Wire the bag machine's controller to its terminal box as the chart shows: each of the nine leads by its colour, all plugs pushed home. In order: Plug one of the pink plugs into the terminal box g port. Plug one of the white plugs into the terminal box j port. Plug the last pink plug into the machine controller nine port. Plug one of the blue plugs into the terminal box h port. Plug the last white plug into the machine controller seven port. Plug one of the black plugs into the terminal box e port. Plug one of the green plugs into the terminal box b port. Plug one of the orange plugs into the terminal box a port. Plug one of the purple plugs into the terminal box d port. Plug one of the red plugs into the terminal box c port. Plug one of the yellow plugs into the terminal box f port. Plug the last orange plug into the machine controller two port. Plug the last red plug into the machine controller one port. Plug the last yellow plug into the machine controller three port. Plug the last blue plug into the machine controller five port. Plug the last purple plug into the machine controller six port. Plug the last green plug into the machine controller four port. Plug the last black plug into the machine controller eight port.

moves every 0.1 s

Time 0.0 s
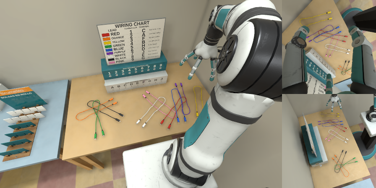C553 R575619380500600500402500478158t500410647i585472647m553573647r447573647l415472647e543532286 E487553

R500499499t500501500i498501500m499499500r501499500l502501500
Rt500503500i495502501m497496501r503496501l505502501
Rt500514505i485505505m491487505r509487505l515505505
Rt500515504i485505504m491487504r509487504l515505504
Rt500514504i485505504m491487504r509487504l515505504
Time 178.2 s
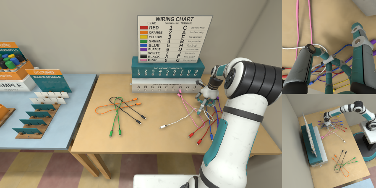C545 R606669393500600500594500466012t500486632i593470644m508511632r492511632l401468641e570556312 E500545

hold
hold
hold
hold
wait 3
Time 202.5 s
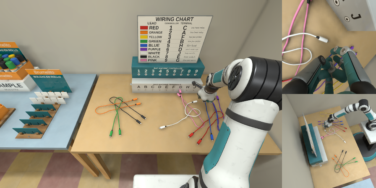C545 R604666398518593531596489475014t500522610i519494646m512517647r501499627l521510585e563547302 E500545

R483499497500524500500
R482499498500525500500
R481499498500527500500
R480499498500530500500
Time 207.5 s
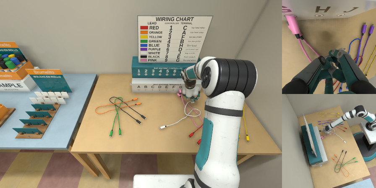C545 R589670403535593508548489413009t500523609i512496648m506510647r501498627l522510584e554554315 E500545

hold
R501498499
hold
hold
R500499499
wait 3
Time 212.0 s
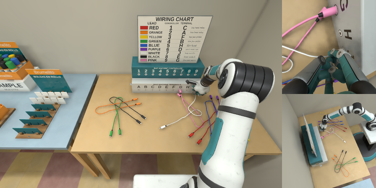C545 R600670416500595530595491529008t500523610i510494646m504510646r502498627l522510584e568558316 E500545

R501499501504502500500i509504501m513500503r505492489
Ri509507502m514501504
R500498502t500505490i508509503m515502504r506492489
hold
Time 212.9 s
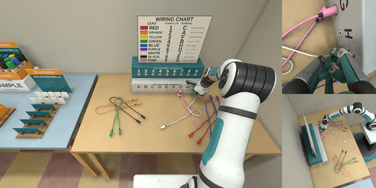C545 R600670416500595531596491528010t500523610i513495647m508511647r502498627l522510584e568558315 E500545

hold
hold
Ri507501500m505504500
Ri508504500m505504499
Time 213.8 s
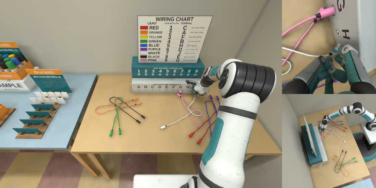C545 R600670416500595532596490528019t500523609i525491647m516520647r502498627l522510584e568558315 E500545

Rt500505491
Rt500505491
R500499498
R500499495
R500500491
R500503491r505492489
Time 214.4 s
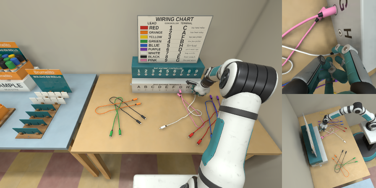C545 R600670415500595532596490528019t500523610i525492647m516521647r502497627l522509583e568557314 E500545

R500506494
R500505500
R500503503
R500501503
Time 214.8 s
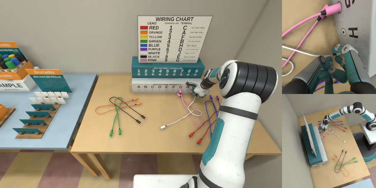C545 R600672414500595532596490528019t500523609i525492646m516521647r502497627l522510584e568557314 E500545

Ri501500500
hold
Ri502501501
Ri494503501m496495500
hold
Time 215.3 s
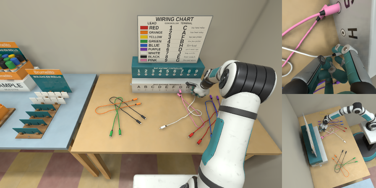C545 R600672415500595532596490528018t500523610i524492648m514519647r502497627l522509583e568558315 E500545

Rm496495500
R500499499i494502500m496495500
Ri494503500m496494500
Ri494503500m497494500
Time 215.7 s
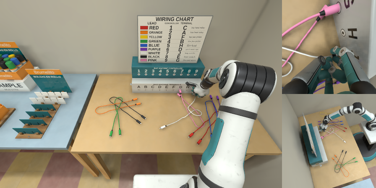C545 R600672415500595532596490528013t500523609i518494649m510514647r502497627l522510584e568558315 E500545

Ri494504500m497494500
Ri494504499m498494499
Ri495505499m498493499
Ri495506499m498493499
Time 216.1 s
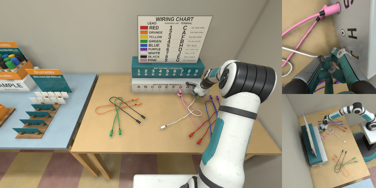C545 R600672415500595532596490528011t500523611i515494650m508512649r502497627l522509583e568558315 E500545

Ri494507498
Rm498492499
Rm498490497
R500499499
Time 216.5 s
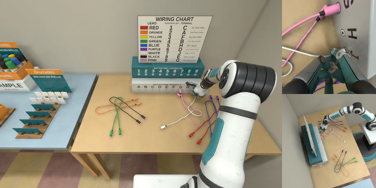C545 R600672415500595532596490528011t500523609i514494651m507511650r502497627l522510583e568558315 E500545

R500497502
R500495504
R500495507
R501495508
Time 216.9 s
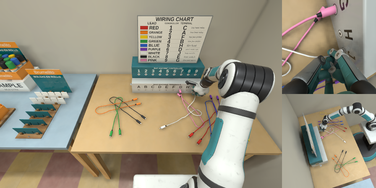C545 R600671417500595532596490528008t500523610i509492649m502509648r502497627l522510583e568558316 E500545

R501495509i500509499
R501495510i504509500m507495500
R500495509t500505490i507510502m509497501r506492489
R500494507i510510503m512500503
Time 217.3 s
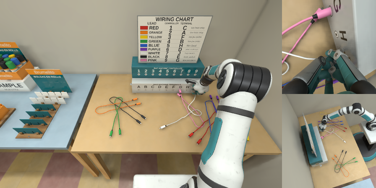C545 R600670419500595531595491528007t500523608i505490647m497507645r502497627l522510584e568560317 E500545

R500494506i510508504m512502504
R501493505t500505491i511507504m513502505
hold
hold
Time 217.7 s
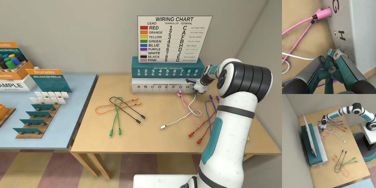C545 R600669419500595531595491528007t500523608i505490647m498507646r502497627l522510583e568559317 E500545

R500498505
R500499505
R500499505
hold
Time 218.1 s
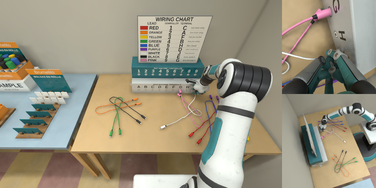C545 R600669419500595531596491528007t500523608i505490647m498507646r502497627l522510583e568559317 E500545

hold
R500500501
R500501497
R500502495
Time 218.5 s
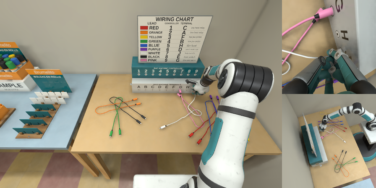C545 R600670417500595532596490528008t500523608i510492649m502509648r502497627l522510583e568559316 E500545

R500502494
R500501495t500504490i504506501m507498501
R500500496t500504490i499506499m504496499
Rt500505491i496507498m501494498
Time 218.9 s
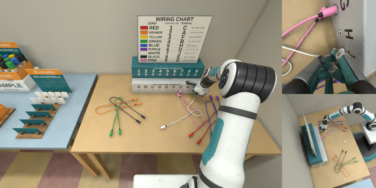C545 R600671416500595532596490528011t500523608i514494651m508510650r503497627l522510583e568558315 E500545

Ri494507497m500493497
Rt500505492i494507497m499493497
hold
hold
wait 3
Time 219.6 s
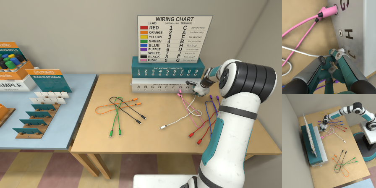C545 R600671416500595532596490528010t500523608i513495651m507510650r502497627l522510583e568557315 E500545

R501498501
R502497504
R502497506
R502497507t500505491i498507498m502494498
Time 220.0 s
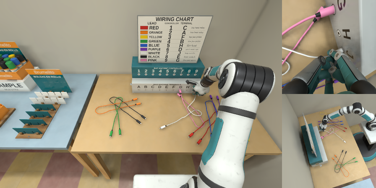C545 R600670417500595532595490528008t500523609i508493649m503509648r503497627l522510583e568558316 E500545

R501497508i501508499m504497500
R501497509i504508501m507499501
Ri506507502m509501503
Rt500504490i507507503
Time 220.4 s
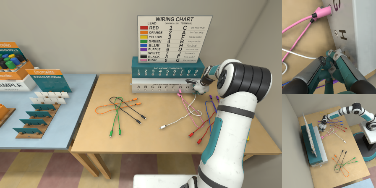C545 R600670419500595532595491528008t500523608i505492647m500509647r502497627l522510583e568560317 E500545

Ri509506503m510502504
hold
hold
R500496505
R499494505
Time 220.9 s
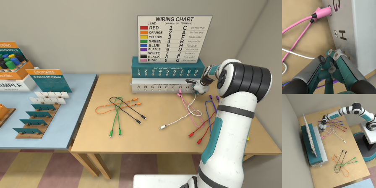C545 R600670419500595531596491528008t500523608i505491648m500510648r503497627l522509583e568560317 E500545

hold
hold
Rt500505491
hold
Rt500505491
Rt500505492
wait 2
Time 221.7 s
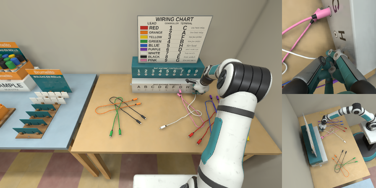C545 R600670419500595531596491528009t500523608i505491648m500510648r503497627l522510583e568560317 E500545

R500498500
R500500496
R500501493
R500501492
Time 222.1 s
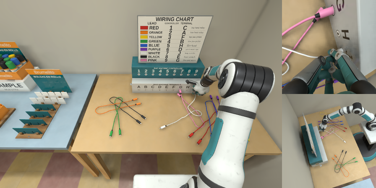C545 R600670417500595532596490528012t500523609i512494650m507512651r503497627l522510583e568558316 E500545

R500501493i501505500m504497500
R500501495i496505498m499493497
Ri492505497m495491496
Ri491505496m494490495
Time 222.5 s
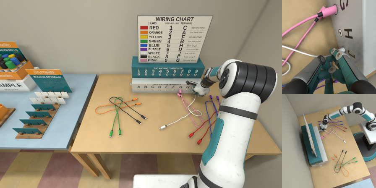C545 R600671415500595533596490528012t500523610i514495651m508512651r503496626l522509583e568557314 E500545

Rm495490496r505492489
hold
hold
R500500497
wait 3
Ri507500501m506504501
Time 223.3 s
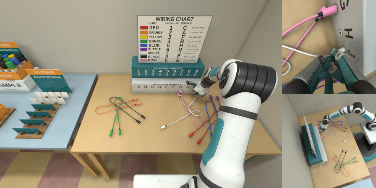C545 R600671415500595533596490528011t500523610i514494651m507511651r503496627l522509583e568557314 E500545

Ri507501501
Ri508503501m507503501
Ri508503500m507503500
Ri507501500m505505500
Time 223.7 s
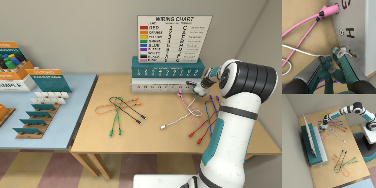C545 R600671415500595532596490528015t500523608i520495652m513515652r503496627l522509583e568557314 E500545

Ri507500500m503506500
Ri507499500m501507500
Ri506498500m501508500
Ri506496500m501503499r506492489
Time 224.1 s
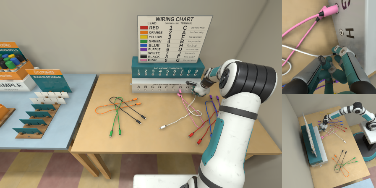C545 R600671415500595532596490528020t500523609i525493651m515522651r503496627l522509583e568557314 E500545

Ri506496499m500498498
Ri499498498m498495497
Ri494502497m497495497
R500498498i491503497m497496497
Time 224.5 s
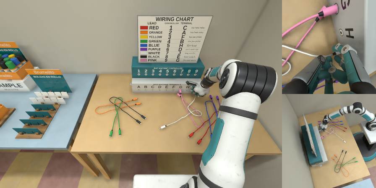C545 R600671415500595532596490528018t500523610i527491649m514519649r503496626l522509583e568557314 E500545

R500489493i493503497
R500481486499500500500
R500478477498500500500i498501499
R500481472497500500500
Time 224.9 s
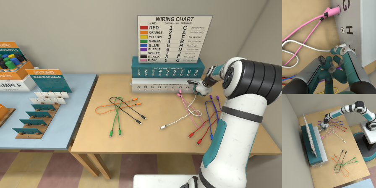C545 R600665409500595531596490528017t500523609i520493647m512517647r503496627l522509583e566552309 E500545

R500485475497500500500
R500490482497500500500
R500495490
hold
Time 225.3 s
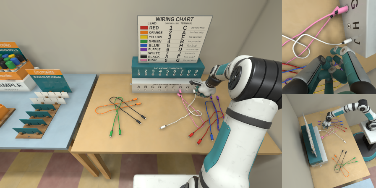C545 R600660402501596528596491528017t500523610i519493647m512517647r503496627l522509583e565548303 E500545

hold
hold
hold
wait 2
R492502499502497500500
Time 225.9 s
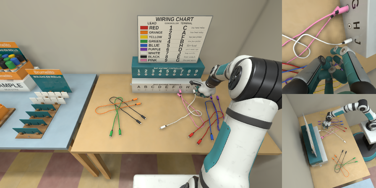C545 R600660401501596528596491528017t500523609i519493647m512517647r503496627l522509583e565548303 E500545

R482505499503493500500
R476506498504491500500
R475506498505490501500
R479505498504492501500
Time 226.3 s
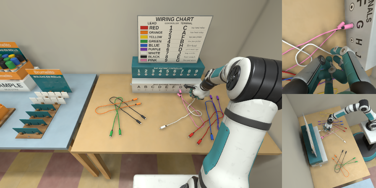C545 R589663401496594534591490541017t500523609i519493647m512517647r503496627l522509583e562547302 E500545

R485504498503495501500
R492502498502497500500
hold
hold
hold
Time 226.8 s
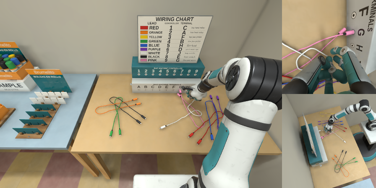C545 R586664401495593535589489544017t500523609i519493647m512517647r503496627l522509583e561546301 E500545

hold
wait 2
R498508503
R496518507500500501500
R495524509
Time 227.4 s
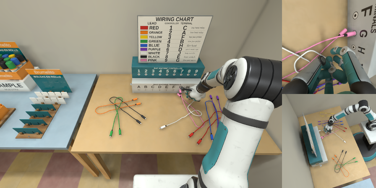C545 R585668403494593535589489544017t500523608i519493647m512517647r503496627l522509583e562548304 E500545

R495524508
R497519503
R499513500
R500506499
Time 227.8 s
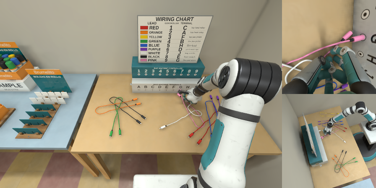C545 R584677405494593535589489544017t500523609i519493647m512517647r503496627l522509583e563552310 E500545

hold
hold
hold
R506499495
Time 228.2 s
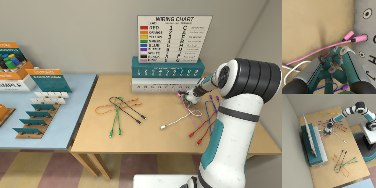C545 R584678405494593535589489544017t500523608i519494646m512517647r503496627l522509583e563552310 E500545

R512499491
R514499489
R514500488
R514500487
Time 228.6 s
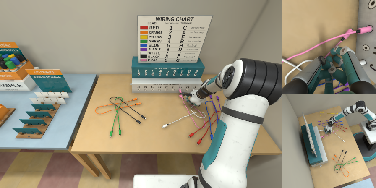C545 R589678401494593535589489544017t500523609i520494647m512517647r503496627l522509583e565551308 E500545

R514499487
R512499487
R511499488
R506499492
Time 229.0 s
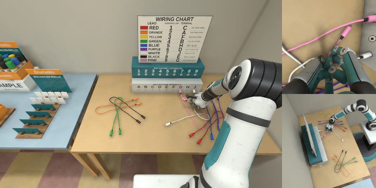C545 R595678396494593536589489544017t500523610i520494647m512517647r503495627l522509582e567550305 E500545

hold
hold
hold
hold
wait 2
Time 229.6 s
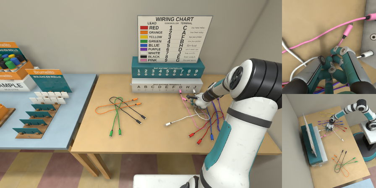C545 R595678395494593535589489544017t500523609i520494647m512517647r503495627l522509583e567550305 E500545

R500486500
R500473502500497500500
R499471511500487500500
R497478522500478500500
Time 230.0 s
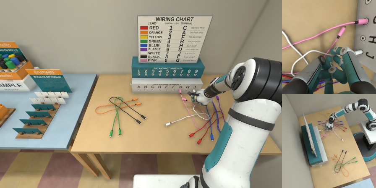C545 R595669398491593535585489551017t500523608i520494647m512517647r503495627l522509583e566548303 E500545

R496488527500474500500
R495495525500475500500
R496497519501480500500
R498497513501486500500
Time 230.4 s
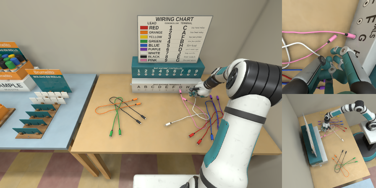C545 R592666408480593529562489578017t500523609i520494647m512517647r503495627l522509583e569554310 E500545

R499498506500493500500
hold
hold
hold
hold
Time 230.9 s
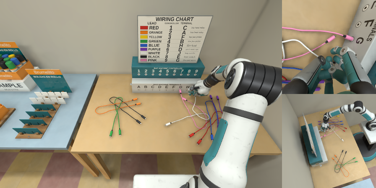C545 R592666410478593528557489582017t500523608i520494647m512517647r503495627l522509583e570556312 E500545

hold
hold
R494507496500498500500
R489515492500495500500
R487520491500494500500
